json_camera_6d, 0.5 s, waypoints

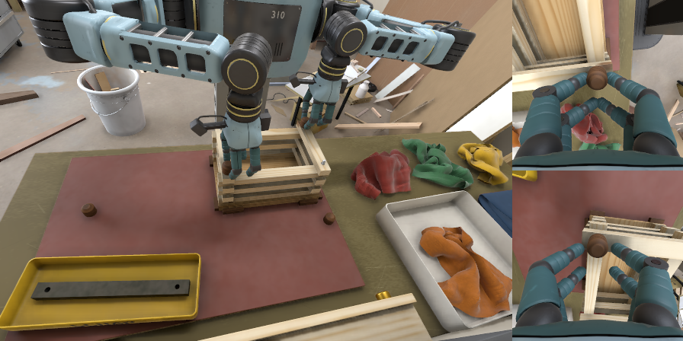R -38 -14 522, -12 65 75, -32 -74 59, 33, tips 19 -25 131, 19 25 131, -19 25 131, -19 -25 131. L 153 -134 655, -12 65 75, -6 -76 65, 18, tips 20 17 130, 19 -18 131, -19 -5 127, -19 5 127. Base. Camera 551, 12 -64 -76
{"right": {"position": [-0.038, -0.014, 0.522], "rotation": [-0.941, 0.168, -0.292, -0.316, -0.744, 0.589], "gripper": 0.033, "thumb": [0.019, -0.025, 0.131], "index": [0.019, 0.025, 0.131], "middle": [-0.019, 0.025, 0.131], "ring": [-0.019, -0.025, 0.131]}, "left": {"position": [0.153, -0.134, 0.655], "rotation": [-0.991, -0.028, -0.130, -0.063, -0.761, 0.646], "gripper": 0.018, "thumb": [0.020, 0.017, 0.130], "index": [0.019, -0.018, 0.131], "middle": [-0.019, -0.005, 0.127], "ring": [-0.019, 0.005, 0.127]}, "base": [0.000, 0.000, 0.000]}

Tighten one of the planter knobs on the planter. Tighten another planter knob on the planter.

{"right": {"position": [-0.039, -0.016, 0.524], "rotation": [-0.891, 0.266, -0.368, -0.438, -0.716, 0.544], "gripper": 0.024, "thumb": [0.019, -0.016, 0.131], "index": [0.019, 0.017, 0.131], "middle": [-0.019, 0.017, 0.131], "ring": [-0.019, -0.017, 0.131]}, "left": {"position": [0.151, -0.134, 0.655], "rotation": [-0.992, -0.035, -0.125, -0.054, -0.764, 0.642], "gripper": 0.003, "thumb": [0.018, -0.003, 0.121], "index": [0.023, 0.014, 0.113], "middle": [-0.019, 0.013, 0.116], "ring": [-0.019, -0.013, 0.116]}, "base": [-0.001, 0.000, 0.001]}
